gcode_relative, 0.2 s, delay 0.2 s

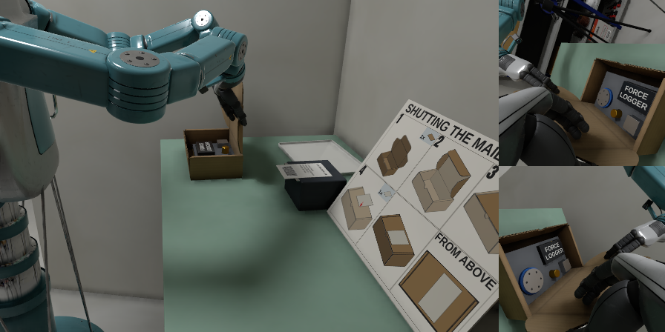R 579 -51 166, 41 1 -91, -9 100 -3, 43, tips 13 18 124, 21 75 125, 5 76 125. L 601 160 166, 40 -10 -91, 30 95 3, 43, tips 13 -18 124, 21 -75 125, 5 -76 125. Base. Camera 298 -1008 476, 29 87 -40, 95 -30 4

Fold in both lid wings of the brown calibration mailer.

T1 G91 G1 X-3.6 Y8.4 Z3.4 A7.3 B-0.1 C-8.7 S42.2
T1 M100 (thumb) 0.9 0.5 1.0
T2 G91 G1 X-5.3 Y-6.9 Z3.7 A-7.0 B0.8 C8.7 S41.7
T2 M100 (thumb) 0.9 0.1 0.0
